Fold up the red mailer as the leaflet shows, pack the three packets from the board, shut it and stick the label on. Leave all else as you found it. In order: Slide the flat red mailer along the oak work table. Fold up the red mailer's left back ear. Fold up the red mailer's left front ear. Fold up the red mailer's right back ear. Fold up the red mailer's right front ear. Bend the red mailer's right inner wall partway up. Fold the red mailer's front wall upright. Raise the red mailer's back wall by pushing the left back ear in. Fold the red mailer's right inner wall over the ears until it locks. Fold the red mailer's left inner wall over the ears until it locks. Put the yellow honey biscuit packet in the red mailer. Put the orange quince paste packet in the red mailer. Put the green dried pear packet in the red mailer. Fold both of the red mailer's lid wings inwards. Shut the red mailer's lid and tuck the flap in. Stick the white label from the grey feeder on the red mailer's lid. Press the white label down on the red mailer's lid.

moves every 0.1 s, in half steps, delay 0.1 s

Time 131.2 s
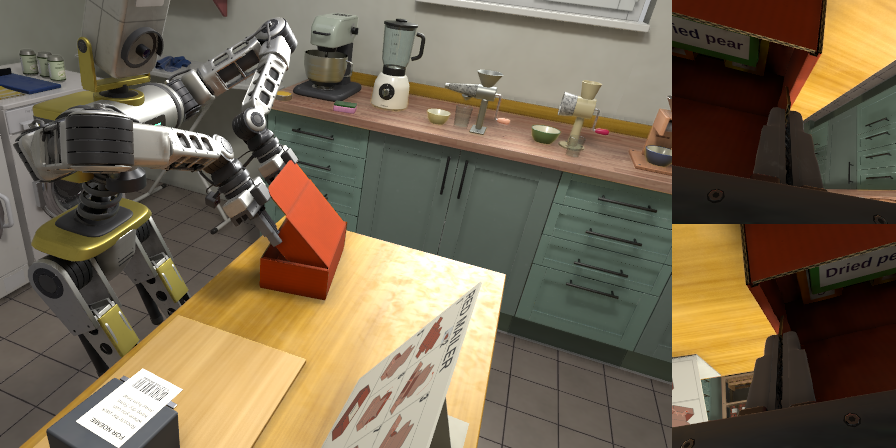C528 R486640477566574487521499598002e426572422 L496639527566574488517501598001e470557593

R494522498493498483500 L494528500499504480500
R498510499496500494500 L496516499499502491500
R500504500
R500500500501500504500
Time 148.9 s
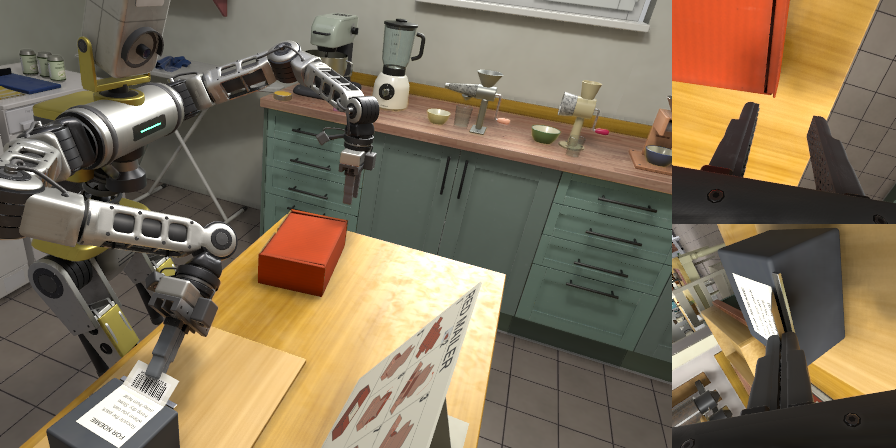C528 R452643382478555420526583550000e400589402 L524636530499600495532505595040e478569586

R500494500505500498500
R499484497510500495500
R496472492513500494500
R493464489513500494500
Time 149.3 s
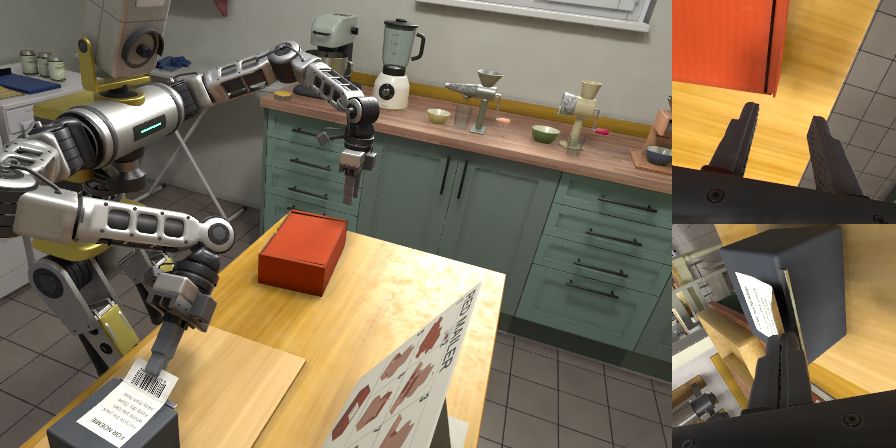C528 R451640382479559422528580553000e398588401 L524636530499600495532505595040e478569586

R491458484513500494500
R490452480513500492500
R490438481513500492500
R496428494513494492500
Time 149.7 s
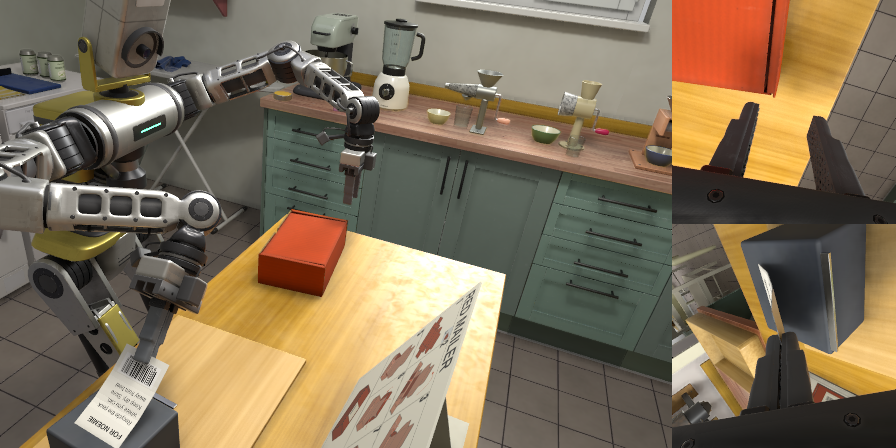C528 R450631378483568429531573561000e390587400 L524636530499600495532505595040e478569586

R517446540510476495500e482478502
R538474588507458498500
R550492614502450501500
R554502622500448500500
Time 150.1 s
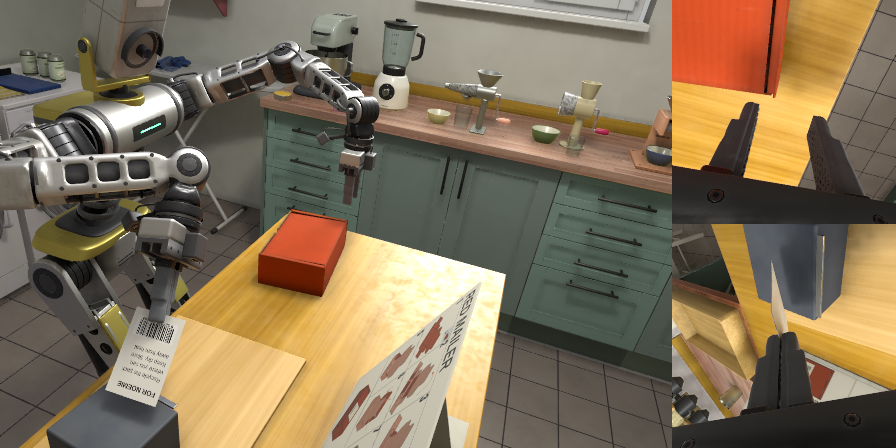C528 R454621390500573432519567572000e387583400 L524636530499600495532505595040e478569586

R555506624500448500500
R555504624502448501500e551474518
R555504624502448501500e556472522
R555504626500446500500e560472528
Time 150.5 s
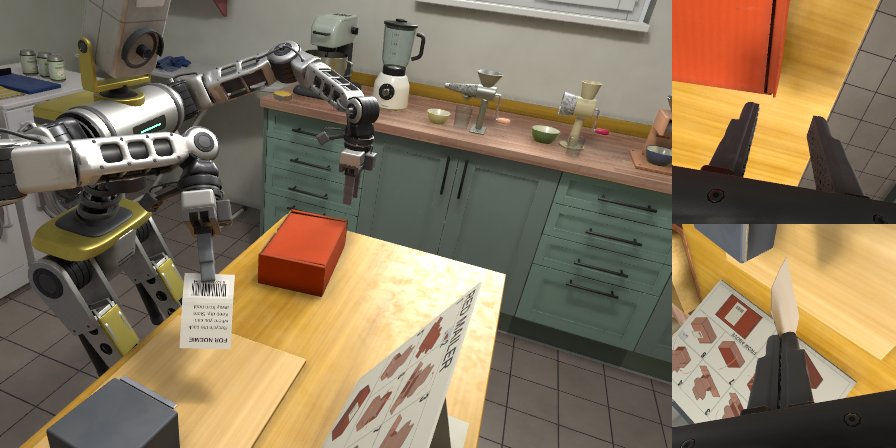C528 R466621416526573436490567573000e396579403 L524636530499600495532505595040e478569586

R556506627500446500500
R556504627502446501500
R556504627502446501500
R556504627502444501500e560486541
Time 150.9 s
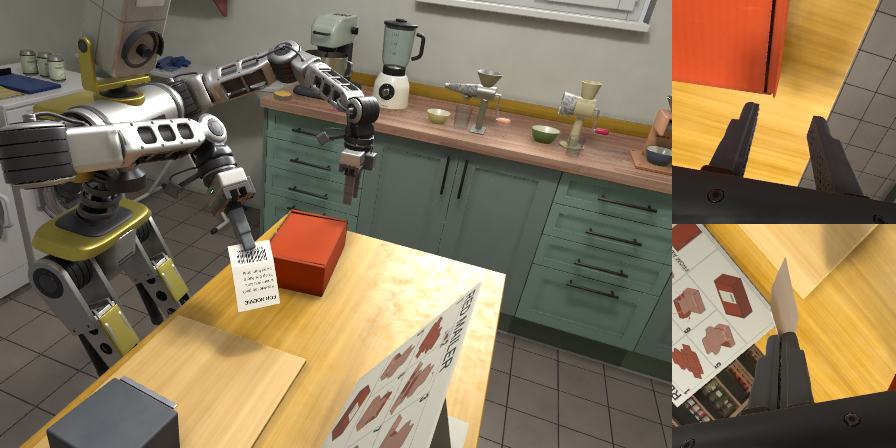C528 R478622443548573451462567564000e410574410 L524636530499600495532505595040e478569586

R558504627502444501500e558488544
R558504629501446498500e558494544
R558502629501446498500e559500549
R555502626502446501500e551502546
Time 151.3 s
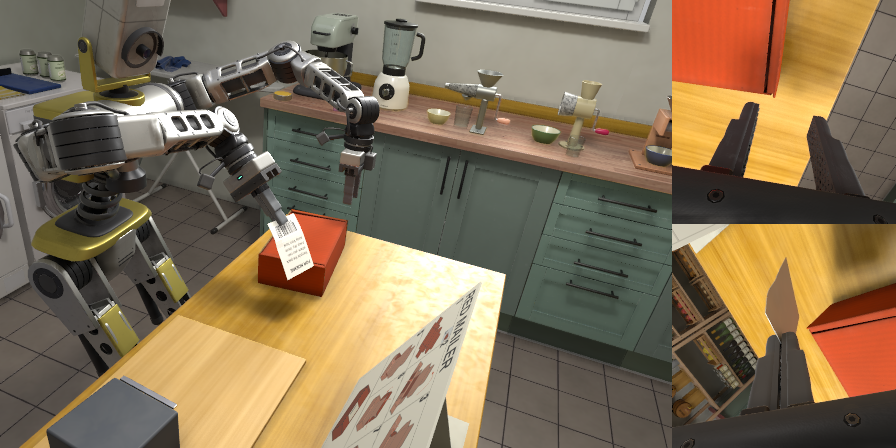C528 R490623471563573474440567543000e423571419 L524636530499600495532505595040e478569586

R550502614502450501500e544504543
R544504597501458498500
R532502569501470498500
R521500542503480499500
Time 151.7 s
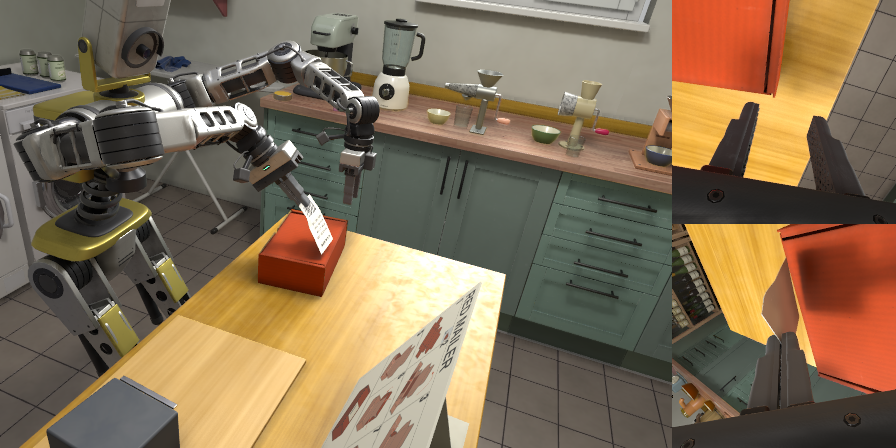C528 R499624494568573496429567521000e433572429 L524636530499600495532505595040e478569586

R510500519
R505500504500498500500
hold
hold
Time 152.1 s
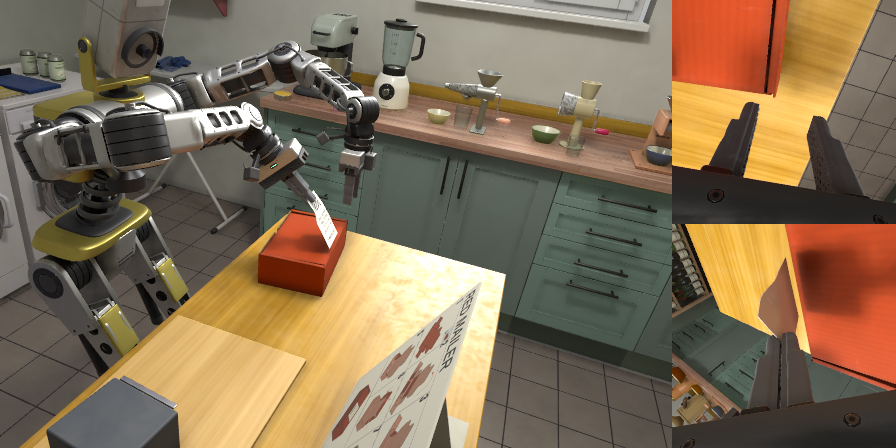C528 R501624497568574501427567517000e435573431 L524636530499600495532505595040e478569586

hold
hold
R498500499
hold
hold
